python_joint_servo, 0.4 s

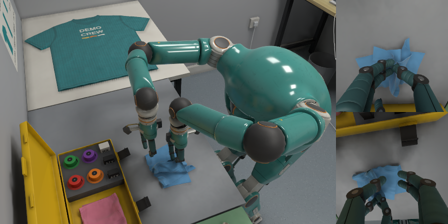R joints 122 48 -71 95 -83 94 -4, 520 -38 849, 1 2 -100, -19 -98 -3, 24, tips 0 -21 145, 12 20 147, -12 20 146. L joints 147 49 -104 112 -71 68 165, 446 25 826, 5 0 -100, 18 98 1, 0, tips 0 9 146, 12 -2 146, -12 -4 148. Torso joints 310. Base. Camera 789 584 1689, -35 -63 -70, -88 48 0
right.servo_j([2.134, 0.840, -1.235, 1.657, -1.452, 1.642, -0.077])
right.gripper.move(0.024)
right.move_thumb(0.000, -0.021, 0.145)
right.move_index(0.012, 0.020, 0.147)
right.move_middle(-0.012, 0.020, 0.146)
left.servo_j([2.562, 0.862, -1.809, 1.955, -1.240, 1.182, 2.883])
left.gripper.move(0.000)
left.move_thumb(0.000, 0.009, 0.146)
left.move_index(0.012, -0.002, 0.146)
left.move_middle(-0.012, -0.004, 0.148)
torso.move(0.310)
base.move(0.000, 0.000, 0.000)

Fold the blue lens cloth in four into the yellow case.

right.servo_j([2.131, 0.857, -1.234, 1.679, -1.450, 1.641, -0.037])
right.gripper.move(0.034)
right.move_thumb(0.000, -0.026, 0.145)
right.move_index(0.012, 0.025, 0.147)
right.move_middle(-0.012, 0.025, 0.147)
left.servo_j([2.563, 0.865, -1.809, 1.955, -1.238, 1.184, 2.880])
left.move_thumb(0.000, -0.012, 0.135)
left.move_index(0.012, 0.010, 0.139)
left.move_middle(-0.012, 0.014, 0.139)
